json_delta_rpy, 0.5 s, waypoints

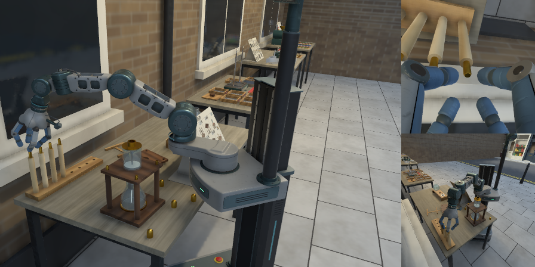R 747 -343 249, 32 -14 -94, 94 16 30, 40, tips 0 -30 158, 29 0 157, 0 30 158, -29 0 157. Base. Camera 622 1020 835, -39 -84 -39, -92 40 6

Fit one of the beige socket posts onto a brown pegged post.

{"arm": {"position": {"x": 1.6, "y": 1.5, "z": -90.8}, "index": {"index_x": 0.3, "index_y": 0.0, "index_z": 0.1}, "middle": {"middle_x": 0.0, "middle_y": 0.4, "middle_z": -0.5}, "ring": {"ring_x": -0.3, "ring_y": 0.0, "ring_z": 0.1}}}
